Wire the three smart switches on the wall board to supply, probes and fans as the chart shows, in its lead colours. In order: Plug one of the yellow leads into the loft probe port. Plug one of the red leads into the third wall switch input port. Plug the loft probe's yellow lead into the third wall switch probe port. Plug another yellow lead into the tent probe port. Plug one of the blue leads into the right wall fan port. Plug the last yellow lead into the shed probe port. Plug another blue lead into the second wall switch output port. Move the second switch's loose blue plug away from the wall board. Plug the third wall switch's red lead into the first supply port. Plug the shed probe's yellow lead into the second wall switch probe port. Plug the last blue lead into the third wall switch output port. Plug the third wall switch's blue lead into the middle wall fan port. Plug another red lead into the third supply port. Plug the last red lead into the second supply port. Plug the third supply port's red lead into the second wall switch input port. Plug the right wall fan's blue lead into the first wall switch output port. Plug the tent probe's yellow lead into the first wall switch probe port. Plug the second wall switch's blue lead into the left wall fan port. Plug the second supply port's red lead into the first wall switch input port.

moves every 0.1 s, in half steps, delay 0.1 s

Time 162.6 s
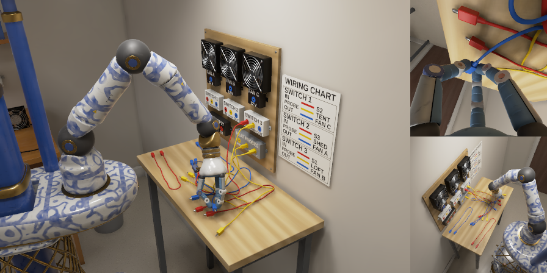C526 R504675491511589456596502528005t500478645i502500647m493500649e447557505

R516480499500462498500
R510472508500462498500
R509462514500462500500
R508454519500462500500
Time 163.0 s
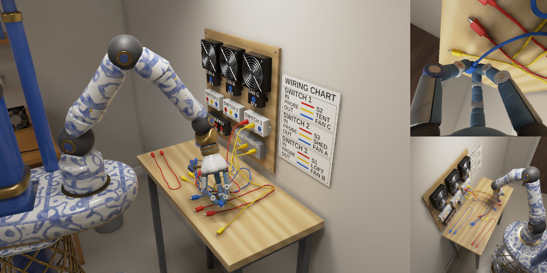C526 R507669493524589461584502555005t500478645i502500647m493500649e440553504

R507448521500464500500
R504444526500462500500
R504440528502462500500
R504438530502462500500
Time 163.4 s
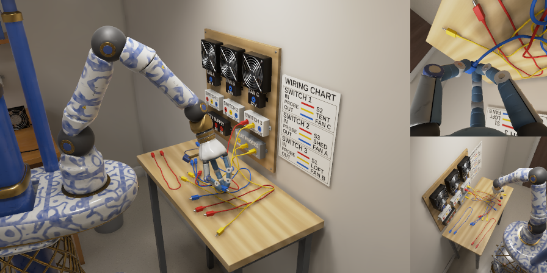C526 R508657499534589469565502576005t500478645i502500647m493500649e429546503

R504440530500464500500
R505444532498462500500
R505448532498462502500
R503448534495464503500
